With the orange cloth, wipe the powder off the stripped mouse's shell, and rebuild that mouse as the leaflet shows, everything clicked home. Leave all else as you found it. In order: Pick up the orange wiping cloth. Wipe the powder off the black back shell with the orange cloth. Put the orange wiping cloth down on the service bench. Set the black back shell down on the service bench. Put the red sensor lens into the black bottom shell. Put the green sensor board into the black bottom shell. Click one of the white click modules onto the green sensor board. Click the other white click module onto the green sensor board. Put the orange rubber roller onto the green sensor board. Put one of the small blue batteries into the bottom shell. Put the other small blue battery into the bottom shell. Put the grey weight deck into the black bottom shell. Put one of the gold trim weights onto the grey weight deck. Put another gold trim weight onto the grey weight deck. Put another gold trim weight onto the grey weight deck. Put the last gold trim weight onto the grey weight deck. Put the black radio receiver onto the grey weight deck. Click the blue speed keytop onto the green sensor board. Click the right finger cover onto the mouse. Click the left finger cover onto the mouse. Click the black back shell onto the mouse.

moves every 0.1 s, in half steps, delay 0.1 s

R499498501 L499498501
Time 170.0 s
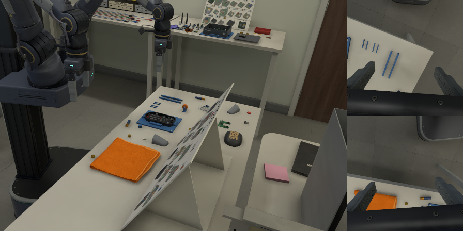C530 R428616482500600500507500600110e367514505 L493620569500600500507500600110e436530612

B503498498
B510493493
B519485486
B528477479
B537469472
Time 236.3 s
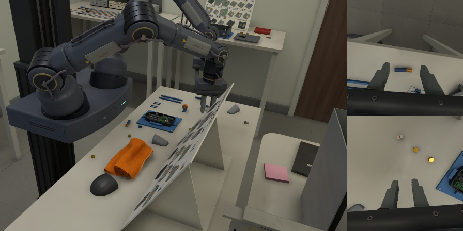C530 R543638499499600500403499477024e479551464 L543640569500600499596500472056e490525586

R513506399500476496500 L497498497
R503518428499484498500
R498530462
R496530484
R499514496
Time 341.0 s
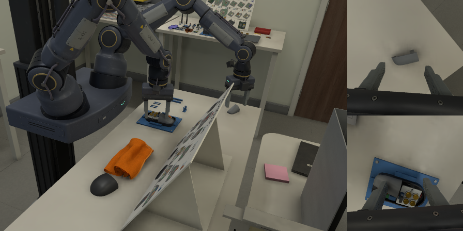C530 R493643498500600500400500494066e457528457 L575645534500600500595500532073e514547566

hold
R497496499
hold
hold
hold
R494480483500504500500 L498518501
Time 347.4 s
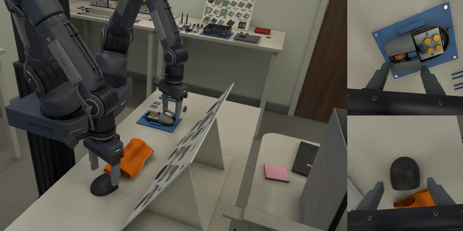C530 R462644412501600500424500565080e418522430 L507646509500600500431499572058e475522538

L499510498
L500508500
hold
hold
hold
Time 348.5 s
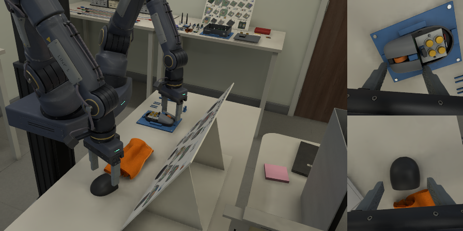C530 R462644412501600500424500565080e418522430 L507647509500600500431499572066e476522537

L484468515
L471474524
L464484529
L471490524
L480498516
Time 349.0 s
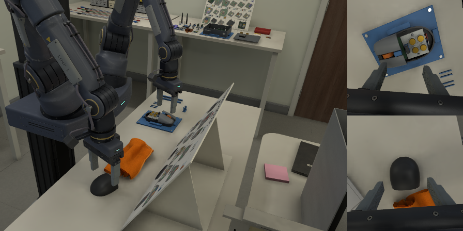C530 R461644413501600500424500565080e418522430 L500642514500600500431500572066e470517543

L493508509
L497514503
L499514503
L499510503
L499510503
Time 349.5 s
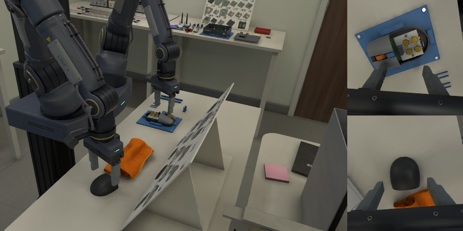C530 R461644412501600500424500565080e418522430 L499644514500600500431500572066e471518543

L499514503
L499516503
L499516503
hold
L499510503
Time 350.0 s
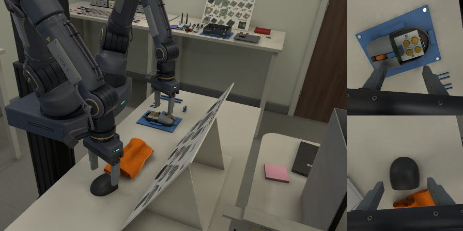C530 R461644413501600500424501565080e418522430 L499644514501600498431502572065e471518543

L499500503
L500492504
L499484503
L497484503
L499490503
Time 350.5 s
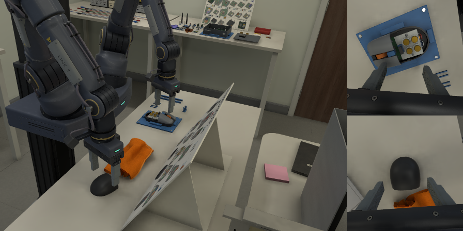C530 R462644412501600500424500565080e418522430 L499642514500600500431500572066e469517544

L499496503
hold
hold
R499518503 L505478518
R499536503499498503500 L512456536500500500533
R499542503 L525456572
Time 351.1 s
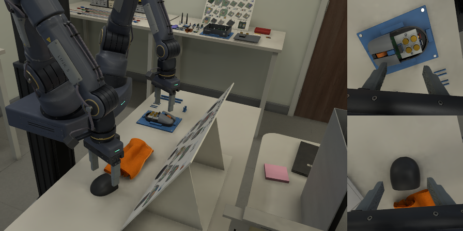C530 R462647412501600500424500565080e421524429 L500639516500600500431500572066e468515549

R501532502 L536468600
R501518502 L543476619
R499504503499500498482 L540476617
L537478610
L532480597
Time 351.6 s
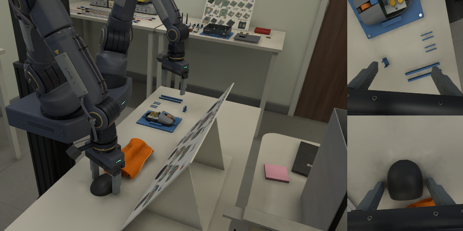C530 R462653413500600500424500565080e424526426 L510631543499600500431500572099e467512571

L524486568
R500500500 L515492546
L509496522
hold
R498500501500500500496
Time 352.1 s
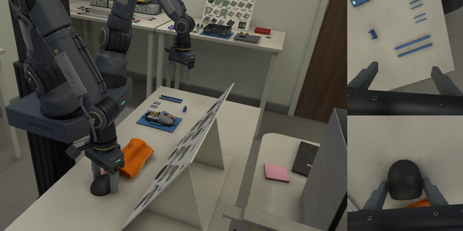C530 R462652413500600500424500565064e424526426 L515628556499600500431500572099e466512577

hold
hold
R498472501
R500444506500502500500
R510428532500512500500
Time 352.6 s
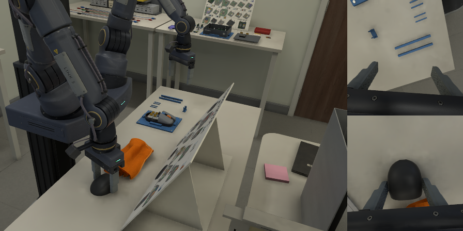C530 R462649413500600500424500565063e420524429 L515628555499600500431499572099e466512576

R520438563500524500500
R528462590500534500500
R533484609500540500500
R536498617500542500500
R538500616500544500500
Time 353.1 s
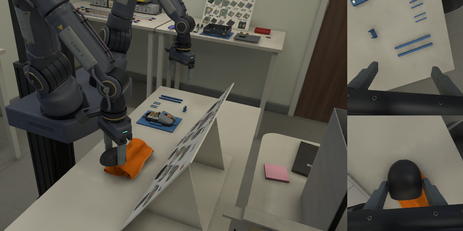C530 R468638433500600499443501582063e421518438 L515628556499600500431499572099e466512576

R538500618502546499500
R537500619502546499500
R537498619502546499500
R536498617500544500500
R538498618500546500500
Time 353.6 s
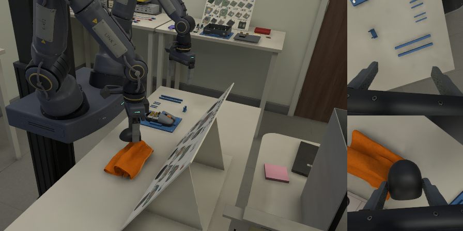C530 R477639460500600499476501597063e432518446 L515628556500600500431499572099e466512576

R535500615502544499500
R538500616501544497500
R537500614501544497500
R535498609500542500500
R529500600500538500500
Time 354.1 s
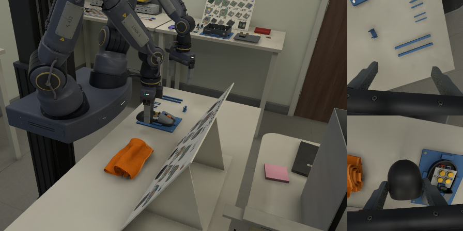C530 R488639493500600499519501598063e448520469 L515628556500600500431499572099e466512576

R522506575502528499500
R513512546502518499500
R506510521502510499500 L497498499
hold
hold
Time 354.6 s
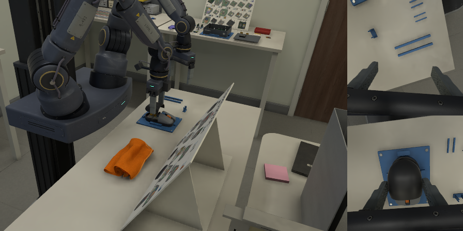C530 R493641508499600499538501593063e452522478 L515628556499600500431499572099e466512576

R497498499
hold
R497504499
R496512500
R496516500
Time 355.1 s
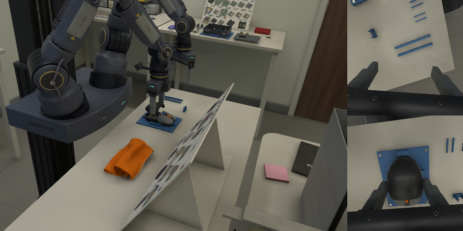C530 R493641508499600499538501593065e453523479 L515628556499600500431499572099e466512576

R498516501499500498500
R499514498
R499512498
R499510498
R499510498
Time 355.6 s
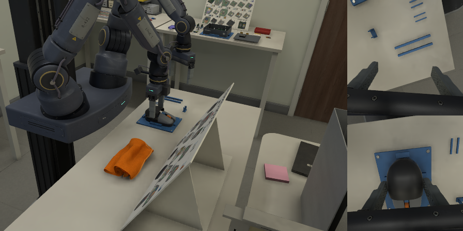C530 R493645508500600499538501593066e455524480 L515628556499600500431499572099e466512576

R500510500
R500508500
hold
R497500499
hold
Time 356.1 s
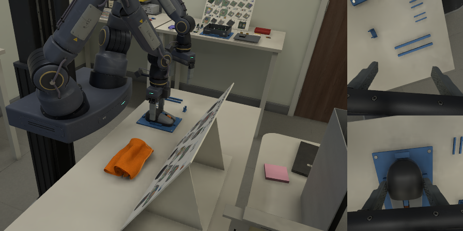C530 R493647508500600499538501593066e456525481 L515628556499600500431499572099e466512576

hold
R497500499500500500510
hold
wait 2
R498494501500500500460
R496472501500500500460
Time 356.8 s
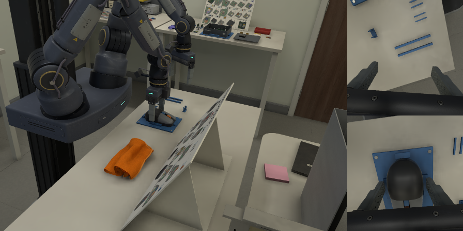C530 R493648508500600499538501593076e456525481 L515628556499600500431499572099e466512576

R493450503500500500460
R479458506
R468480510
R476498509500500500460
R491506504500500500471
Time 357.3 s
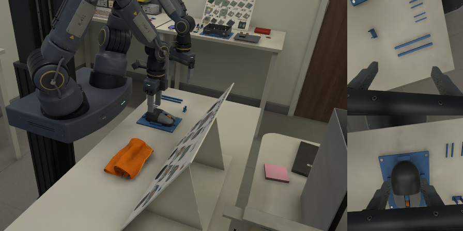C530 R489640509500600499538501593042e449521480 L515628556499600500431499572099e466512576

R497512499
R497512499
R497512499
R497512499
R497516499
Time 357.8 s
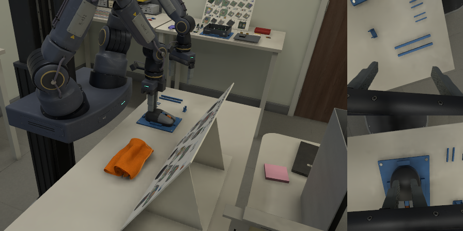C530 R488642510500600499538501593020e451521481 L515628556500600500431500572099e466512576

R497518499
hold
hold
R497506497
R497496497
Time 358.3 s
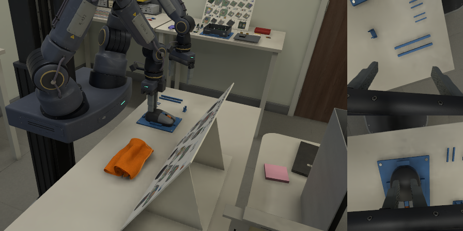C530 R489642510501600499538501593020e451521481 L515628556499600500431499572099e466512576

R497488497
R497482499
R498486501
hold
R497498499
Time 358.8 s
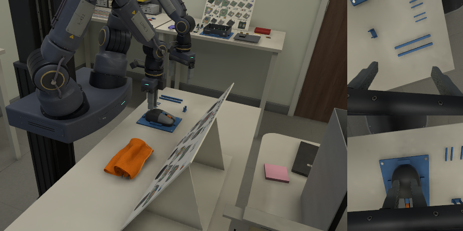C530 R488640509500600499538501593020e449521480 L515628556499600500431499572099e466512577

hold
R497496497
R494478489
R488462475500500500540
R477464445502500499540
R466476417502500499540
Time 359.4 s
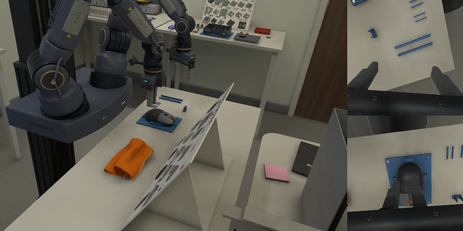C530 R486634504500600499538500593025e443517474 L515628556499600500431499572099e466512576

R460484400500500500540
R458484396500500500540
R458484396500500500540
R460486400500500500539
R465486413
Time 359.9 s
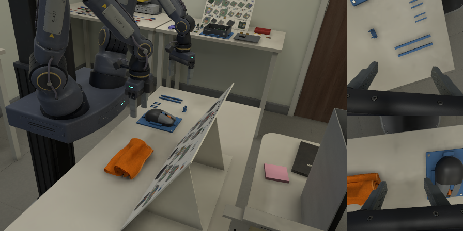C530 R476630477500600501538499593083e427513457 L515628556499600500431499572099e466512576

R472488427
R481492450
R485496467
R492498484
hold
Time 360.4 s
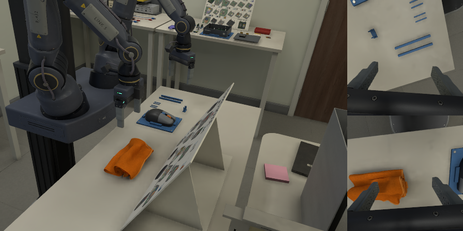C530 R471628465500600500538499593099e419513451 L515628556499600500431499572099e466512576

hold
hold
hold
R498498501
hold
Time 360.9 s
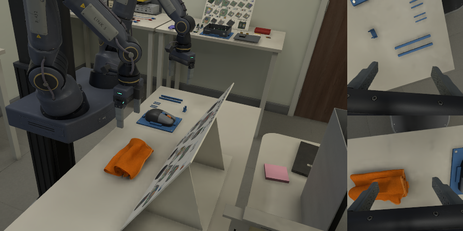C530 R471628465500600500538500593099e419513452 L515628556499600500431499572099e466512576

hold
hold
hold
hold
hold
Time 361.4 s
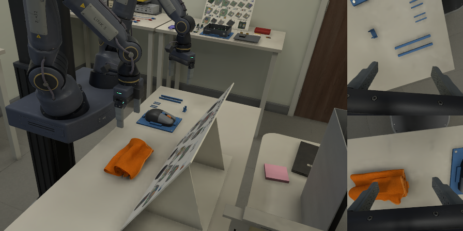C530 R471628465500600500538500593099e419513452 L515628556499600500431499572099e466512576

done
